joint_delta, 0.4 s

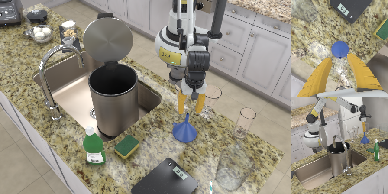R joints -30 43 126 0 90 -6, 581 317 154, 0 0 -100, 59 -81 0, 53. Torso joints 259. Camera 1281 543 946, -60 -38 -71, -54 84 0

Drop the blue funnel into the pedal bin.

R502540552499501498499
